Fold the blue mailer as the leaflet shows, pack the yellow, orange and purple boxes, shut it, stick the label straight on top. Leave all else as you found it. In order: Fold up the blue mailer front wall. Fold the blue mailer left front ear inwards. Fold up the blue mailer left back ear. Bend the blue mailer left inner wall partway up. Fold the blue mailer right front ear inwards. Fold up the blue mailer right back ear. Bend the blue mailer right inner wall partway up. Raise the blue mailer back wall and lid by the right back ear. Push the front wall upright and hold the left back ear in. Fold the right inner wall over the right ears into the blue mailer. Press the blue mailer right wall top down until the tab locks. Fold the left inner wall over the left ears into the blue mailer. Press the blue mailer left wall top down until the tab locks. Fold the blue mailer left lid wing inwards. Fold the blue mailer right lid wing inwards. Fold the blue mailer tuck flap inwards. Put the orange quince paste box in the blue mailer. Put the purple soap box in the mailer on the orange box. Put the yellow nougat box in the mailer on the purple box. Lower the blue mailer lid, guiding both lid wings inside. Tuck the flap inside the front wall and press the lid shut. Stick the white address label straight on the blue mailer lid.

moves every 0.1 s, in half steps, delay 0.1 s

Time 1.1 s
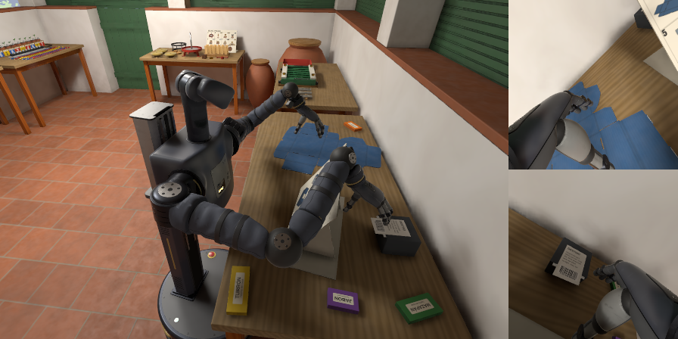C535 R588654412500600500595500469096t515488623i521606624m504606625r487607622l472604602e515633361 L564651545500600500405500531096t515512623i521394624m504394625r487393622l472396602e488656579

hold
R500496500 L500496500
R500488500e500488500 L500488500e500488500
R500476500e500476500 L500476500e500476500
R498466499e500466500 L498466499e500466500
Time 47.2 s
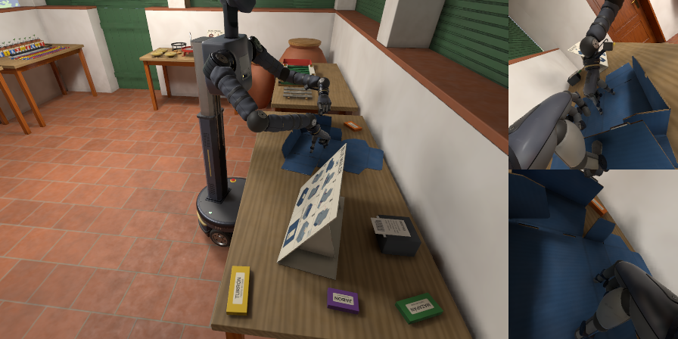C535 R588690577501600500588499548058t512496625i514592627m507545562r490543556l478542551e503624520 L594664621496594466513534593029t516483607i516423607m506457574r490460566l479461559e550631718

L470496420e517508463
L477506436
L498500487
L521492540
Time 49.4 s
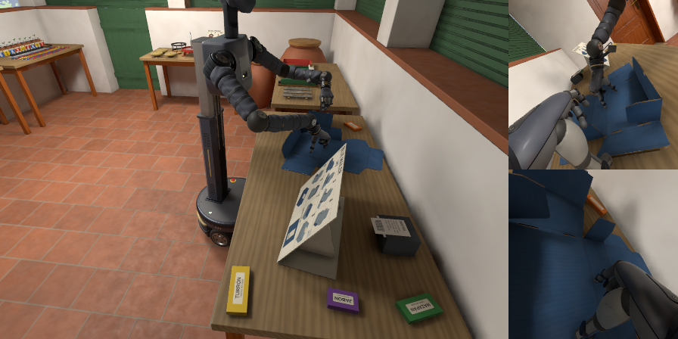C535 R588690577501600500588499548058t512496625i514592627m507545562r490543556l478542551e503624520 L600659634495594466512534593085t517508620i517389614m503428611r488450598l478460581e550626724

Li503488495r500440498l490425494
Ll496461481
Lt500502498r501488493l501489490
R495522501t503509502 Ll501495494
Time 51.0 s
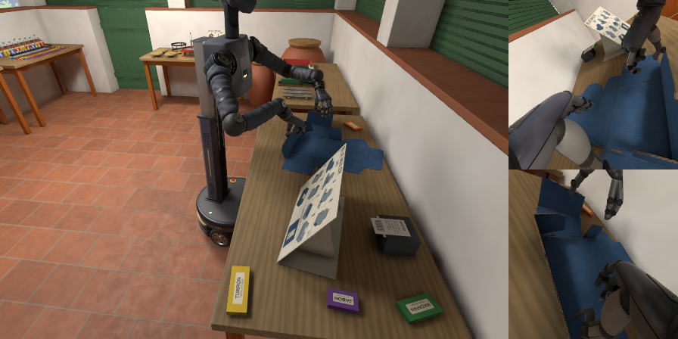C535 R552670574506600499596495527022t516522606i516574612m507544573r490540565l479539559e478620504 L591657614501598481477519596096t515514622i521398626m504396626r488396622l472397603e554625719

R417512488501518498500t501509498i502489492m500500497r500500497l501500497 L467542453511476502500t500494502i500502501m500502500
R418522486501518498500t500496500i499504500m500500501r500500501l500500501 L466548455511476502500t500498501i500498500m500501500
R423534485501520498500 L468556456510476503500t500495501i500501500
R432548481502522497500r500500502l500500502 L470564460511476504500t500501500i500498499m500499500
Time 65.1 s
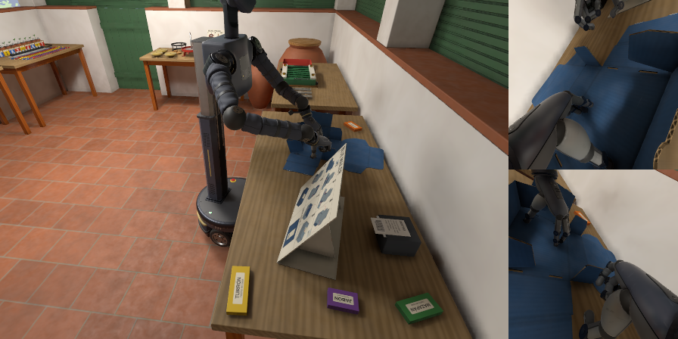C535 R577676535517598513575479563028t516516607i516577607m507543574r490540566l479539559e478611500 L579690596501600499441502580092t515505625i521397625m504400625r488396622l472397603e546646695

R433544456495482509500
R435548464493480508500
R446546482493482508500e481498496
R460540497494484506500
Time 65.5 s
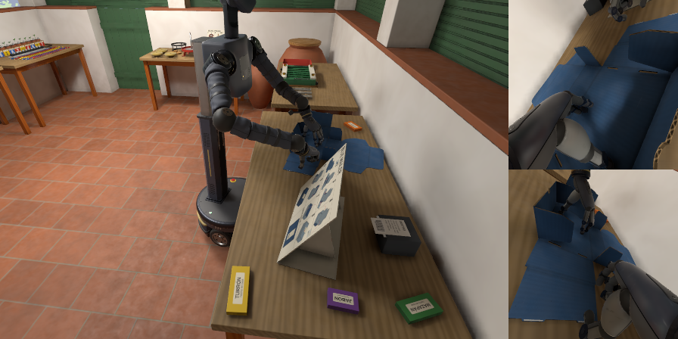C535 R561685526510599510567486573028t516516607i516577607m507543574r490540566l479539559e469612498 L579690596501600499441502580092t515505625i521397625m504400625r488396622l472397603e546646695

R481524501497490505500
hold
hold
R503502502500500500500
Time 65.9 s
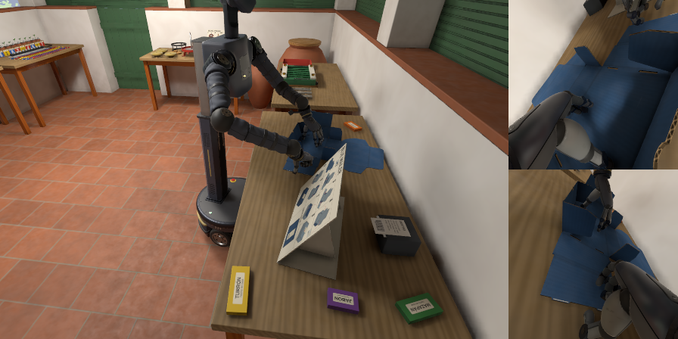C535 R555690525506599508562490578028t516516607i516577607m507543574r490540566l479539559e468612498 L579690596501600498441502580092t515505625i521397625m504400625r488396622l472397603e546646695

hold
R502504501
R502520504
R505534507
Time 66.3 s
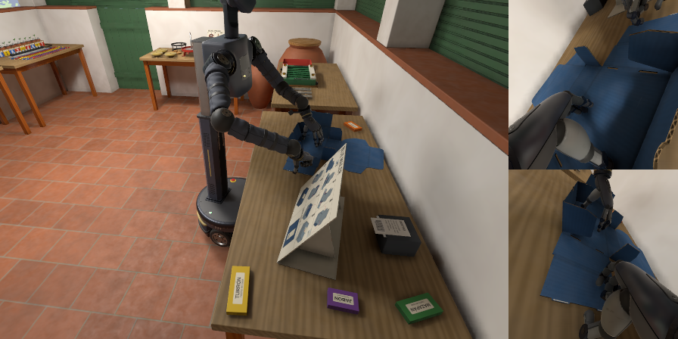C535 R555690526506599508562490578028t516516607i516577607m507543574r490540566l479539559e468613498 L579690596501600498441502580092t515505625i521397625m504400625r488396622l472397603e546646695

R506526513
R510508515
R509506517
R508504514503500499500t500501500
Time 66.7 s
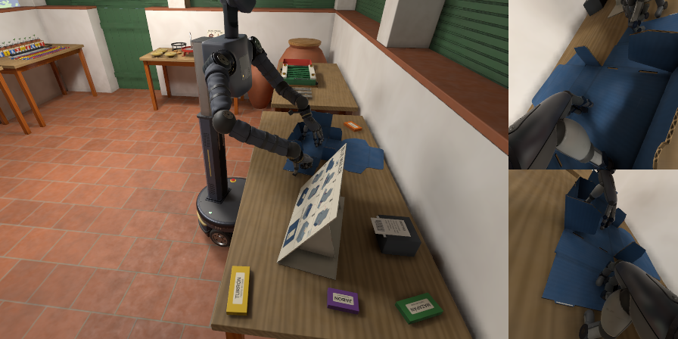C535 R555694528506599508562490578028t516517607i516577607m507543574r490540566l479539559e470615499 L579690596501600499441502580092t515505625i521397625m504400625r488396622l472397603e546646695

R505500507512498491500t500501500
R501494505524498482500
R501492503531500479500t500502499
R503490502532500477500
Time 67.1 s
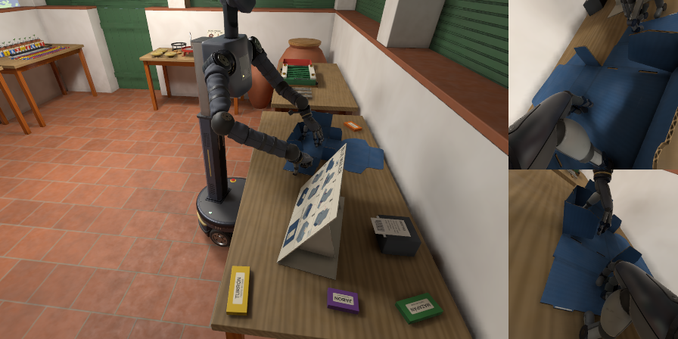C535 R556693529513598516560479577029t515515607i516577607m507543574r490540566l479539559e467618500 L579690596501600499441502580092t514506625i521397625m504400625r488396622l472397603e546646695

R502488504530500476500t501503498
R503482506529500478500
R505476507526500480500
R506470513521500484500e486526515
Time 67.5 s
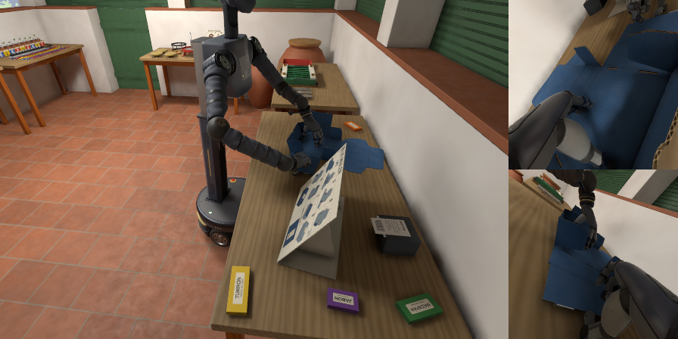C535 R556690529529588537554453570028t515516607i516577607m507543574r490540566l479539559e462624503 L579690596502600499441502580092t514506625i521397625m503401625r488396622l472397603e546646695

R512462523e485516510
R517456535502500501500t501502499
R521458543495500504500
R526468555491500507500
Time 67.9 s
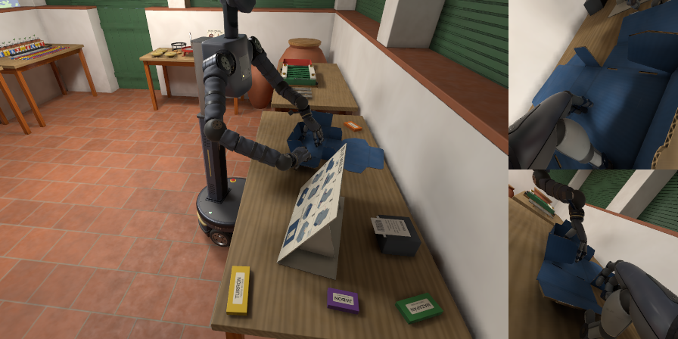C535 R557681532534583543551445566027t516518606i516577607m507543574r490540566l479539559e459626504 L579690597502600499440502580093t513507624i521397625m503401625r488396622l472397603e546646695

R532490560487500511500
R535504560484500516500
R526492543485500514500t500496501
R518468524489500510500t499494502
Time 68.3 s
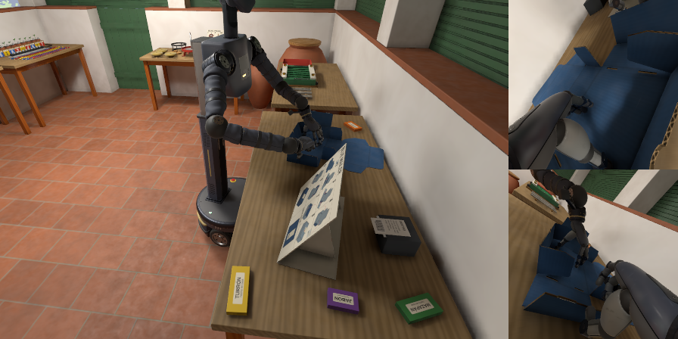C535 R561675542527590534556456571022t518523604i516577607m507543574r490540566l479539559e463621501 L579690597502600499440502580093t513506625i521397625m503399625r488396622l472397603e546646695

R520446533491500507500t499495502
R524440554493500505500e534466490
R530448571t499500500e543476497
R535462579
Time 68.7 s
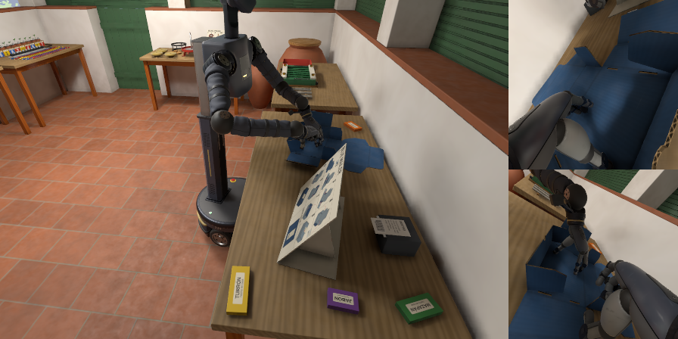C535 R566665551522594527558465574029t516516607i516577607m507543574r490540566l479539559e469614499 L579690597502600498440502580094t513507624i521397625m503400625r488396622l472397603e546646695

R533480577
R528492563
R507500509
R486502457
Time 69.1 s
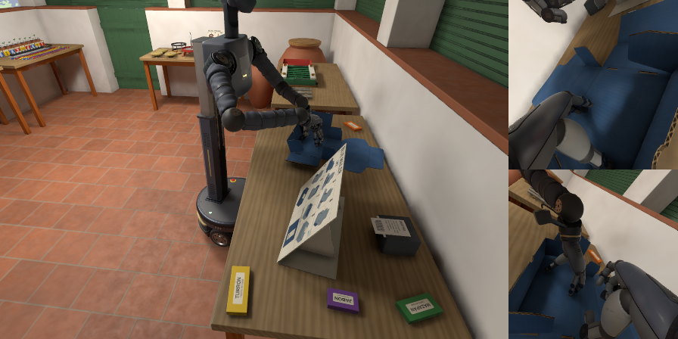C535 R572659567521594527558466574028t516517607i516577607m507543574r490540566l479539559e479614501 L579690597502600498440502580094t513507624i521397625m503400625r488396622l472397603e546646695

R478510438
R481516442
R483518446
R484518449e473492491
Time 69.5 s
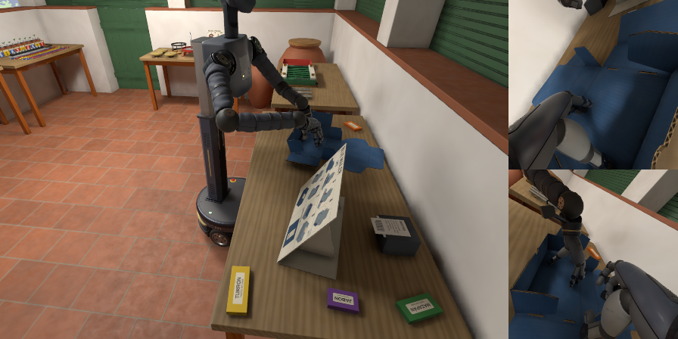C535 R568661557522594527558465574028t516517607i516577607m507543574r490540566l479539559e472613499 L579690597502600498440502580094t513507624i521397625m503400625r488396622l472397603e546646695

R483524450
R483532450
R484534451
R487526455
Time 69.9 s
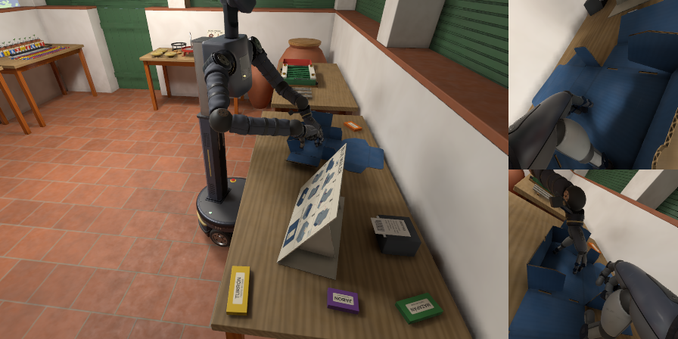C535 R563666546522594527558466574028t516517607i516577607m507543574r490540566l479539559e466613498 L579690597502600498440502580094t513507624i521397625m503400625r488396622l472397603e546646695

R493494473
R499462490
R503468499
R504490500
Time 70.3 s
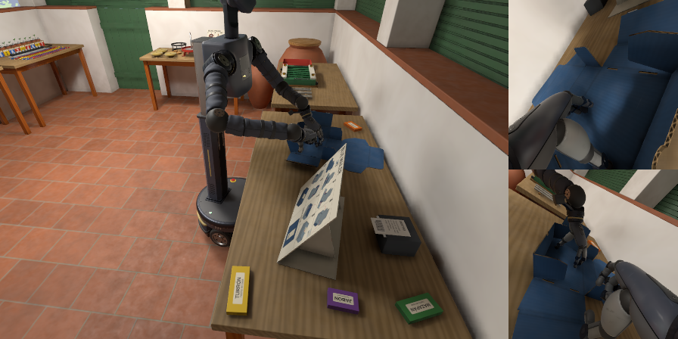C535 R561664540522594527558465574028t516517607i516577607m507543574r490540566l479539559e463612497 L579690597502600498440502580094t513507624i521397625m503400625r488396622l472397603e546646695

hold
R503502499
R500506496
R493526480502500501500
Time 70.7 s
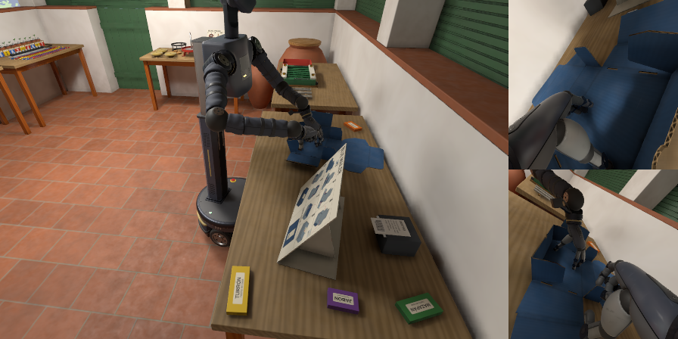C535 R561663540522594527558466574028t516517607i516577607m507543574r490540566l479539559e463611497 L579690597502600498440502580094t513507624i521397625m503400625r488396622l472397603e546646695

R487548462503500499500
R484558456
R483560458503500499500e491516507
R486552464503502499500
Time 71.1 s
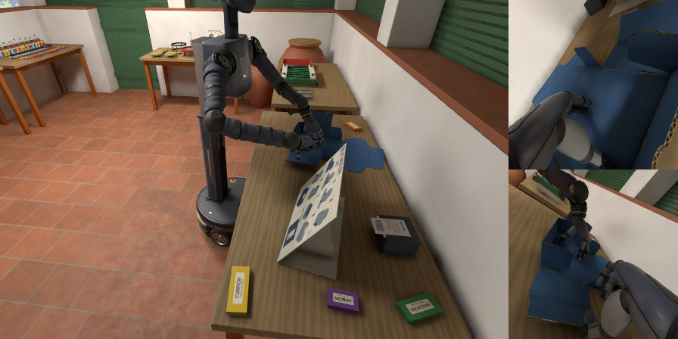C535 R557673532522593528558464573028t516517607i516577607m507543574r490540566l479539559e461614498 L579690597502600498440502580094t513507624i521397625m503400625r488396622l472397603e546646695

R491544472
R498540487501500498500
R506538506
R516534532
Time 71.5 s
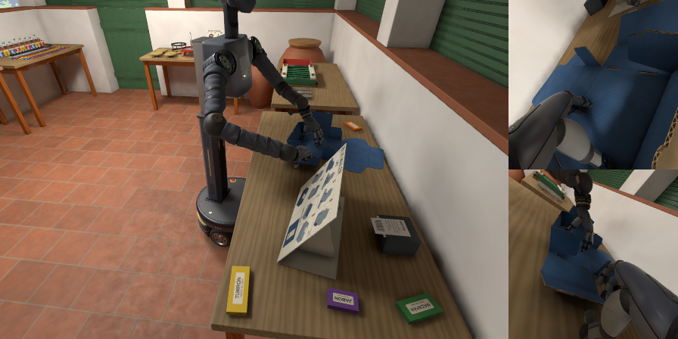C535 R556682528524593530558462572028t516517607i516577607m507543574r490540566l479539559e460618500 L579690597502600498440502580094t513507624i521397625m503400625r488396622l472397603e546646695

R524520551499500502500
R525474556
R526430555e509466484
R529418561
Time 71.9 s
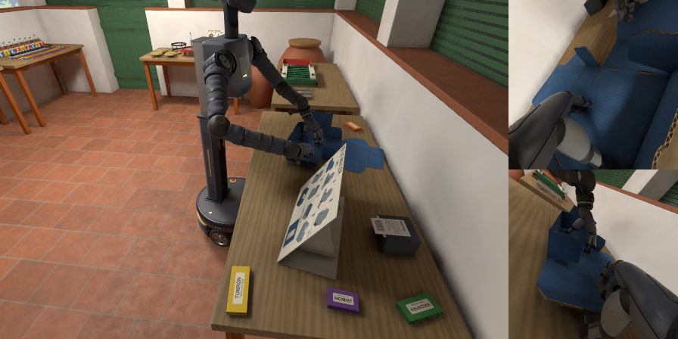C535 R560681539523593529558463573028t516517607i516577607m507543574r490540566l479539559e463621502 L579690597502600498440502580094t513507624i521397625m503400625r488396622l472397603e546646695

R532430572
R535444579498500503500
R536456581495500504500
R538472582e558488508
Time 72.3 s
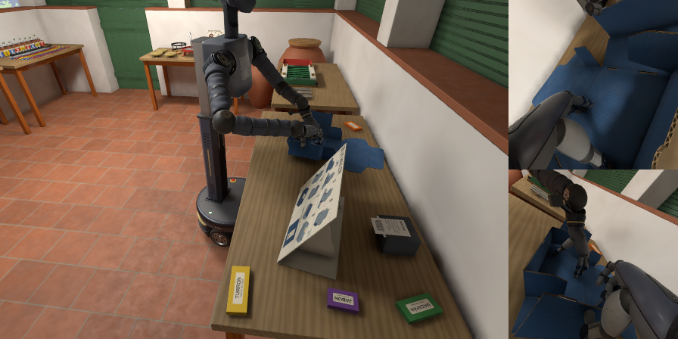C535 R567666555522594528558465573028t516517607i516577607m507543574r490540566l479539559e469615499 L579690597502600498440502580094t513507624i521397625m503400625r488396622l472397603e546646695

R537486584t501500500
R537498580
R531506567
R507500511
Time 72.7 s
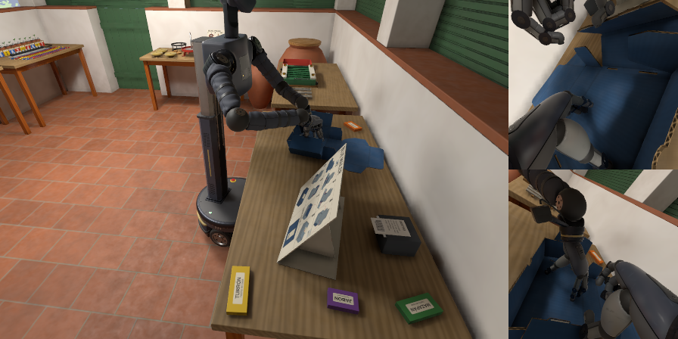C535 R574663573521594527558466574028t516517607i516577607m507543574r490540566l479539559e482614503 L579690597502600498440502580094t513507624i521397625m503400625r488396622l472397603e545646695

R484488456
R476490435
R480498440
R483502446t499500500
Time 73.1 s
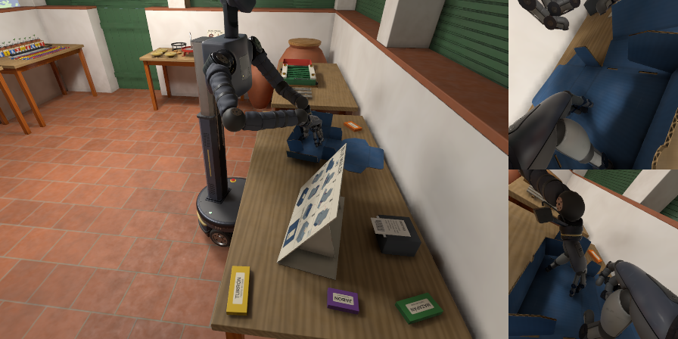C535 R571661565522594527558465573028t517517607i516577607m507543574r490540566l479539559e479613501 L579690597502600498440502580094t513507624i521397625m503400625r488396622l472397603e546646695

R483504446499500502500e467488485
R481512445e469490489
R481518445e469498493
R480524447e471500494
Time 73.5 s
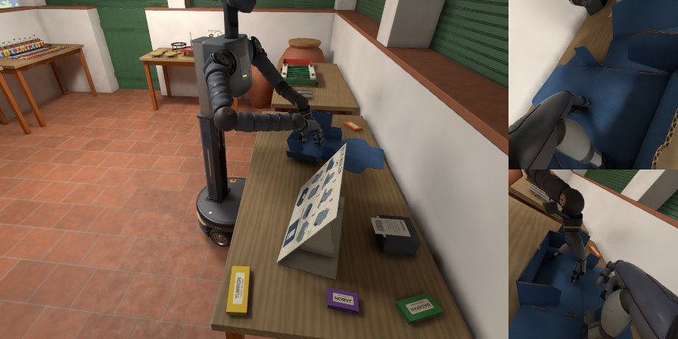C535 R566662554521594527559466574028t516517607i516577607m507543574r490540566l479539559e471612498 L579690597502600498440502580094t513507624i521397625m503400625r488396622l472397603e546646695

R483520450
R490486469
R500458488
R504466498
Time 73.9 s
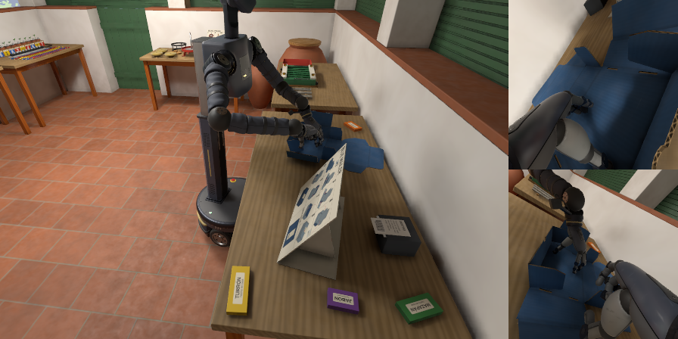C535 R563662545521594527559466573028t516517607i516577607m507543574r490540566l479539559e466611497 L579690597502600498440502580094t513507624i521397625m503401625r488396622l472397603e546646695

hold
hold
hold
R543516506493500508500t501505500i501495501
R582530514485502514500
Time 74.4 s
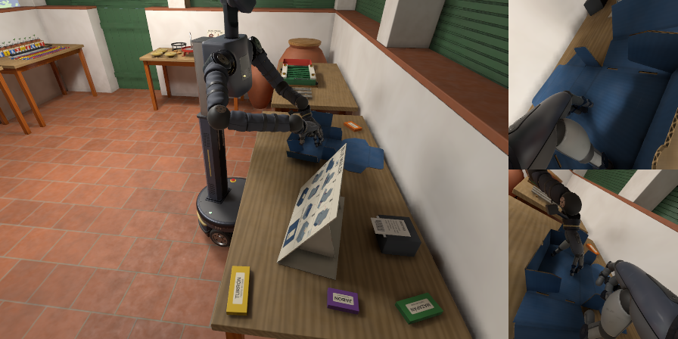C535 R563659545521594527559466574028t516517607i516577607m507543574r490540566l479539559e465609496 L579690597502600498440502580094t513507624i521397625m503400625r488396622l472397603e546646695

R598534515481502517500t501505500i501495500
R596534514479502516500i500496500e610496539
R593532515479504516500
R590532513480504514500t500501500
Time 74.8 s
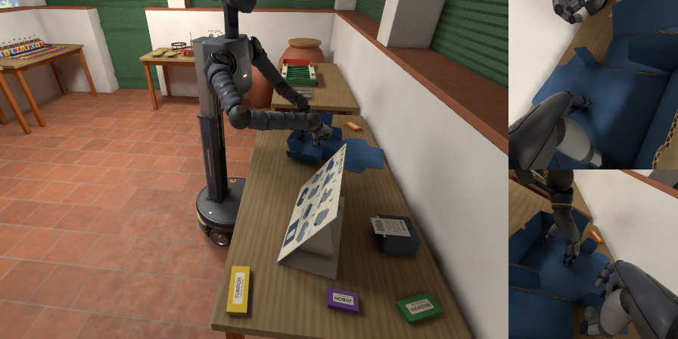C535 R581666548510598514562483576019t517522607i517570608m507543574r490540566l479539559e488611503 L580690597502600498440502580094t514507624i521397625m503401625r488396622l472397603e546646695

R580530514484502511500t500499499i500499499
R563528511487502511500t500502499i501496499m500500499r500500499l500500499
R536534505t500502500i500499500m500501500r501500500l500499500
R513540498497500501500t500501500i500499500
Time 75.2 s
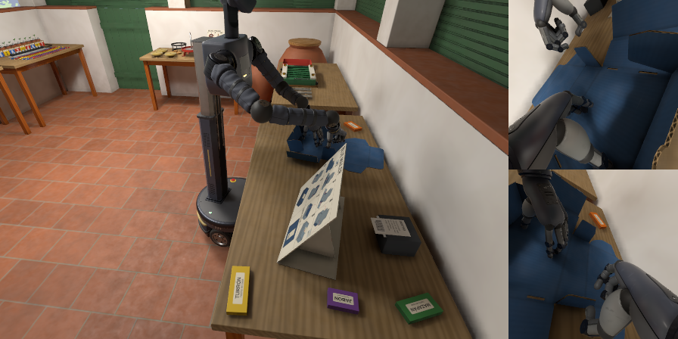C535 R598672550500600502565499576017t517523606i517568607m507543574r490540566l479539559e508610516 L580690597502600498440502580094t514507624i521397625m503400625r488396622l472397603e546646695

R502542497t500504499i500496499m500500498r500500498l500500499
R501534498t501503500i500500501m500500501r499500500l500500501
R502520501t500502500i500498500m500500501l501500500
R503508499t501502501i500500501r500500501l501500501
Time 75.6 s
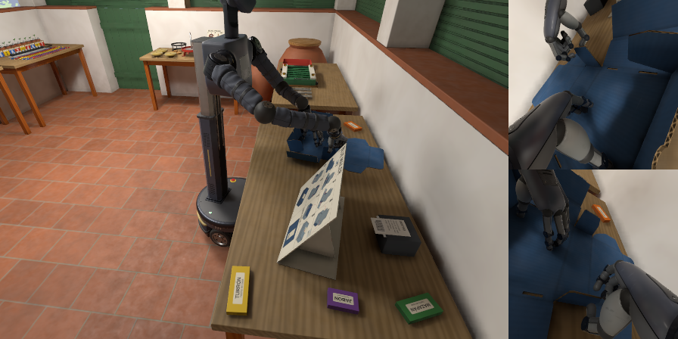C535 R599680550499600501565500576012t517527606i518565607m507543572r490540565l478539559e510614520 L579690597502600498440502580094t513507624i521397625m503400625r488396622l472397603e546646695

Rt500501500i500498499
Rt500503499i501495498m500500499r500500498l500501498
Rt500505498i501493498m500500497r500500497l500500497
Rt501505498i501494498r500500497l501500497
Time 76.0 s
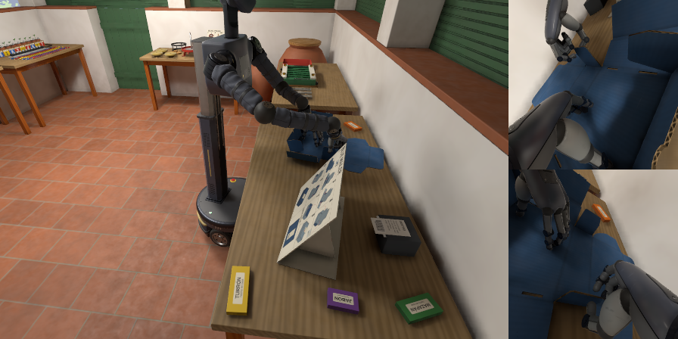C535 R599680551500600501565500576008t517530606i518562606m507544571r490540565l479539558e510614520 L579690597502600498440502580094t513507624i521397625m503400625r488396622l472397603e546646695

Rt501505499i501496499m500500497r500500497l501501498
Ri500497499m500500497r500500497l501501498
Rt500504500i500497500m500500497r500500497l500500498
Rt500503499i500497500m500500497r500500497l500500498
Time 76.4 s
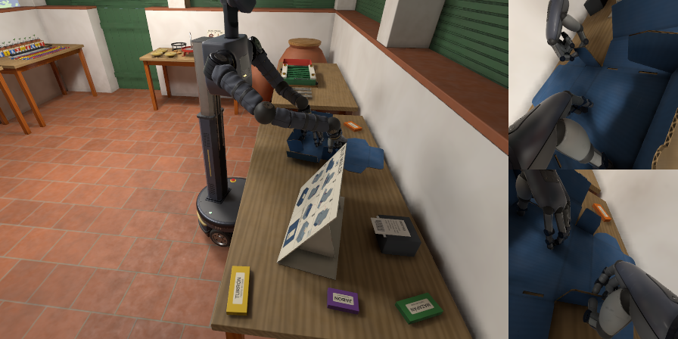C535 R599681551499600501565500576000t518535604i519556605m507544567r490540561l479540555e510615520 L579690597502600498440502580094t513507624i521397625m503400625r488396622l472397603e546646695

Rt500503499i500497500m500500497r500501497l500500498
Rt500503499i500497500m500501498l500501498
Rt500504499i500496499r500501498l500501498
Rm500501499
